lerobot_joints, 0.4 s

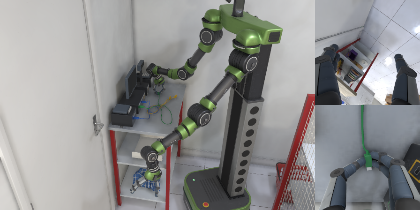R joints 53 24 61 -25 -112 -45, 339 -627 875, 5 -1 -100, 98 -21 5, 9, tips 0 -11 142, 12 14 146, -12 15 146. L joints 18 42 31 -12 -84 -12, 688 442 884, 45 16 -88, -89 4 -45, 126, tips 0 75 145, 12 -74 147, -12 -74 147. Torso joints 758. Base. Camera 883 1519 2116, -20 -83 -53, -97 24 0
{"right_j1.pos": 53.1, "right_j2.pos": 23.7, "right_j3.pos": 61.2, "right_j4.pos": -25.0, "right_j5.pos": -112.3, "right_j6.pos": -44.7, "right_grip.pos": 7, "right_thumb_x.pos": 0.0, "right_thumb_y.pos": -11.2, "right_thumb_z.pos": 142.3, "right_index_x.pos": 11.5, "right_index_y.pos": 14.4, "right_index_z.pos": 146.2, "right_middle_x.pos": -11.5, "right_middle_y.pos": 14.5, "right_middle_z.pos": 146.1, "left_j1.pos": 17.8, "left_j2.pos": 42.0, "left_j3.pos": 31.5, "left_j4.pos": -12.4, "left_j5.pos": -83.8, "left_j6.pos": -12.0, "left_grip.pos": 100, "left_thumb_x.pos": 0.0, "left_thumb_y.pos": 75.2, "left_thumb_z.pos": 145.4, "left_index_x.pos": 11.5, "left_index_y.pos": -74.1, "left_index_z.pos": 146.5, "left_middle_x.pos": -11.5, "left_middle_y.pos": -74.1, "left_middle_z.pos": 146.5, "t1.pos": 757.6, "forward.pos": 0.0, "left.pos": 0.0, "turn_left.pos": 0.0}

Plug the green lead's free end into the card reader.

{"right_j1.pos": 52.9, "right_j2.pos": 21.2, "right_j3.pos": 70.1, "right_j4.pos": -30.5, "right_j5.pos": -112.5, "right_j6.pos": -56.8, "right_grip.pos": 0, "right_thumb_x.pos": 0.0, "right_thumb_y.pos": 22.9, "right_thumb_z.pos": 118.3, "right_index_x.pos": 11.5, "right_index_y.pos": -19.2, "right_index_z.pos": 126.9, "right_middle_x.pos": -11.5, "right_middle_y.pos": -19.4, "right_middle_z.pos": 126.2, "left_j1.pos": 17.8, "left_j2.pos": 42.0, "left_j3.pos": 31.6, "left_j4.pos": -12.4, "left_j5.pos": -83.8, "left_j6.pos": -12.0, "left_grip.pos": 100, "left_thumb_x.pos": 0.0, "left_thumb_y.pos": 75.2, "left_thumb_z.pos": 145.4, "left_index_x.pos": 11.5, "left_index_y.pos": -74.1, "left_index_z.pos": 146.5, "left_middle_x.pos": -11.5, "left_middle_y.pos": -74.1, "left_middle_z.pos": 146.5, "t1.pos": 757.5, "forward.pos": 0.2, "left.pos": -0.1, "turn_left.pos": 0.0}
